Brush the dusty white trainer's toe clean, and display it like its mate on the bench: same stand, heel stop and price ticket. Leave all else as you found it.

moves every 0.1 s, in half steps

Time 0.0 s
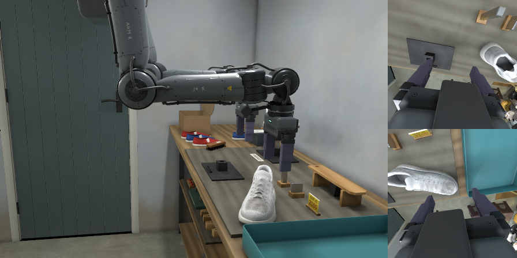C512 R557568459500600500517500401094e466518457 L550572551500600500517500401094e462515573

hold
B501502501
B504509504
B508518507
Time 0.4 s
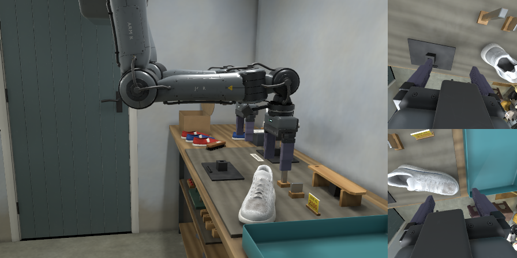C512 R558568462500600500517500402094e467518459 L550572554500600500518500402094e462515575

B512527510
B516535513
B518541517
B521547519
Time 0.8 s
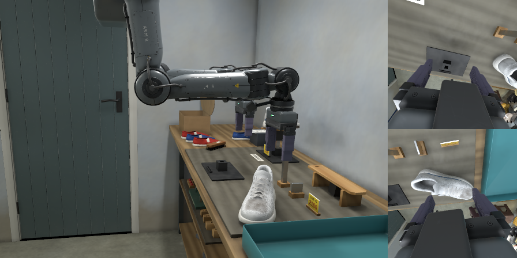C512 R565567485500600500522500402094e473518476 L552572577500600500522500403094e463515591

B523553521
B525557522
B526560523
B526561524
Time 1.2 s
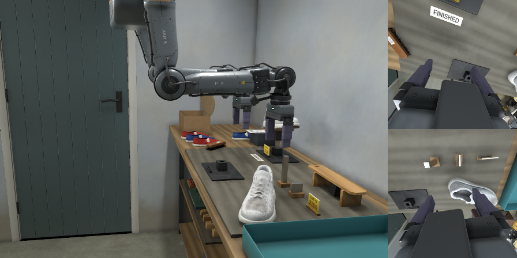C512 R573568522500600500529500404094e482518505 L554572613500600500529500404094e464515619

B526561524
B526559524
B525557523
B523553521
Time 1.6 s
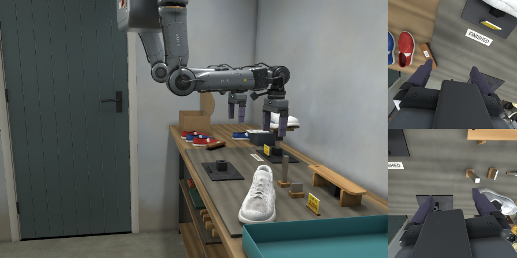C512 R579568560500600500536500407094e489518537 L554572649500600500536500407094e463515649

B521549519
B518543517
B516535514
B513527511
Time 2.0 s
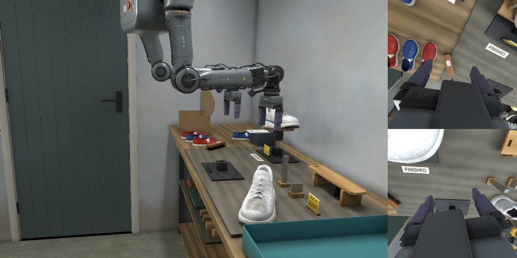C512 R581568586500600500540500408094e493518560 L551572674500600500541500409094e461515671

B509520508
B505511505
hold
hold
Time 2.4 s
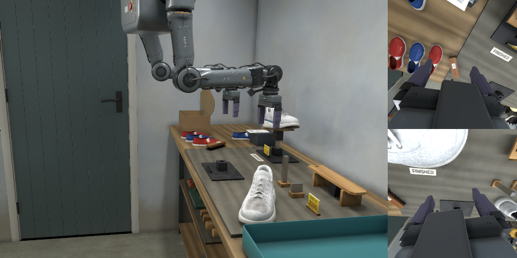C512 R581568592500600500541500409094e494518567 L551572679500600500542500409094e460515678

hold
hold
hold
hold
hold
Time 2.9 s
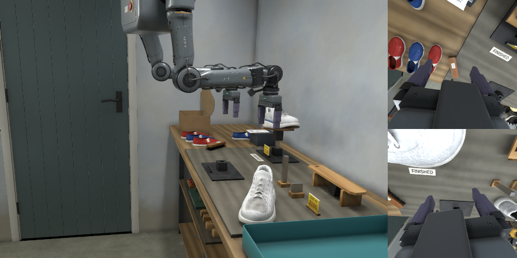C512 R581568591500600500541500409094e494518567 L551572679500600500542500409094e460515677

hold
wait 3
R492504512500498500470 L486482504501508496500
R482508527500496500500 L468464509503518494500e458510517
R465514549500492500500 L436454515505534494500e432514522
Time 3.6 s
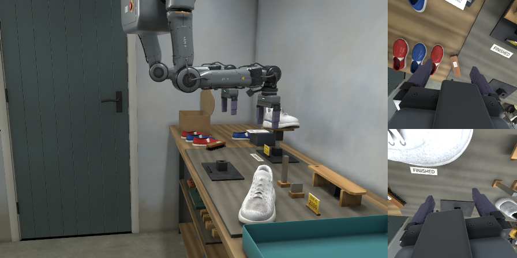C512 R579568594500600500543500410087e493518567 L548568680503600501536500407094e456517679

R454518569500488500500 L412450518505550494500e405514517
R441526584500486500500 L392466525505560497500
R437526591500486500500 L385484526507566498500
R436526593500486500500 L383492526506566500500
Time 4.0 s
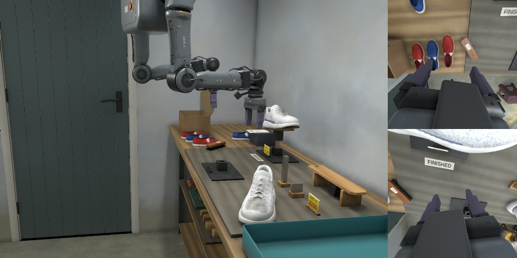C512 R567573612500600500551500414064e490519566 L525560685507600503493504400094e432518680

R436526596500484500500 L383494526506566503500
R437526594501484501500 L384494525506566503500
R437526594501486501500 L383492526504566504500
R435526594500486500500 L381492525503566505500
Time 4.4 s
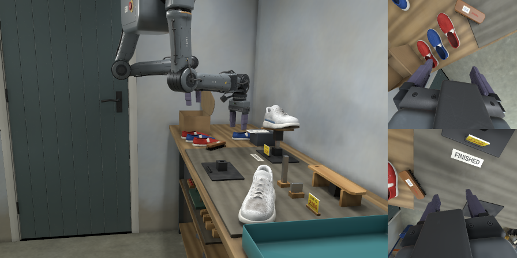C512 R553579633500600499561500421064e491519568 L499558691508600503445507417094e407513669

R437526594501486499500 L387496525503564505500
R437528594503484500500 L401504521502556507500e452456419
R439532593501484501500 L417512517500546508500e472464438
R449548581500488500500 L448520513498530509500e491482465
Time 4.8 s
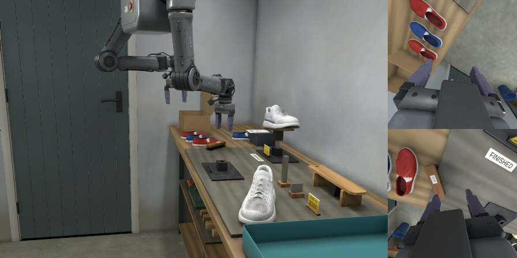C512 R539586654500600500570500429064e494518577 L476559695504600501415504448094e396503650

R460564563500490500500 L475524504498514509500e501498493
R474560538 L492516500e502502504
R486544519 Le499502504
R496522504503498500500
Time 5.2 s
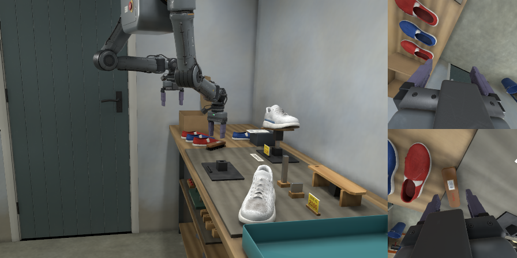C512 R532599664500600499573499432064e496516586 L473562696500600500411500453094e396503649

R500506500
R499500499500500500500
R500500500
R500502500
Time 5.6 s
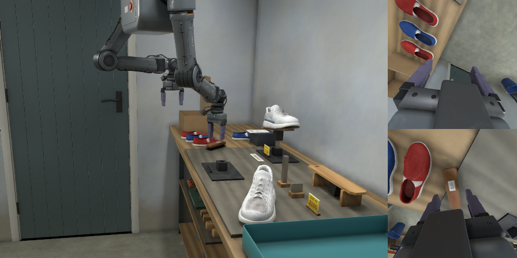C512 R532599664500600500574500433064e496516586 L473562696500600500412500453094e396503649

R500514497500502500500
R500526497500504500500
R501538499500504500500
R500544500
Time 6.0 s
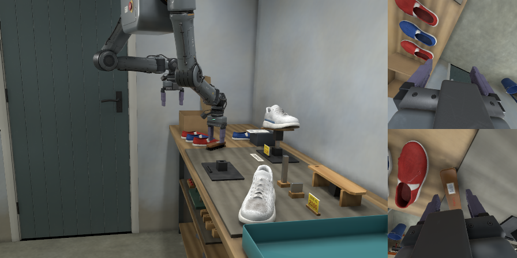C512 R532605664500600500572500431064e496515588 L473562696500600500412500453094e396503649

R499534499
R500516500e513496504
R500506500
hold
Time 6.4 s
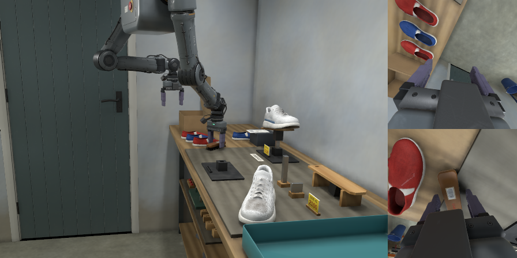C512 R532610663500600500572499431064e498514590 L473562696500600500412500453094e396503649

hold
hold
R500500500500500500460
R500500500500500500460
R500500500500500500460
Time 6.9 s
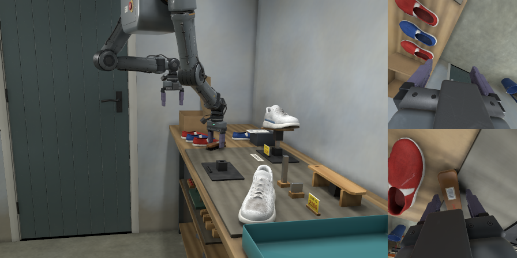C512 R532610664500600500572500431057e498514590 L473562696500600500412500453094e396503649

R500500500500500500460
R500500500500500500460
R500500500500500500490
R500496500500500500490
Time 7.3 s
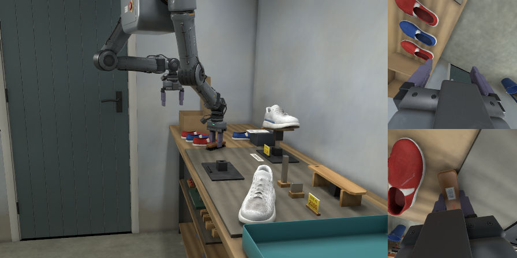C512 R532610664500600500572500431035e498514590 L473562696500600500412500453094e396503649

R500480500500500500490
R501460499
R503432497
R504410493500504500500
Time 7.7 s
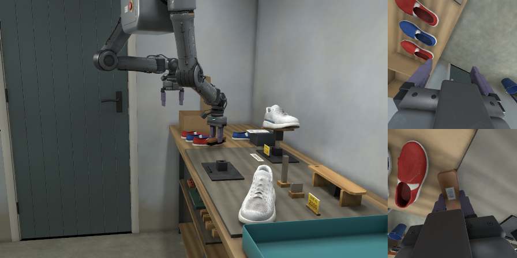C512 R532601663500600500572500431035e497516585 L473562696500600500412500453094e396503649

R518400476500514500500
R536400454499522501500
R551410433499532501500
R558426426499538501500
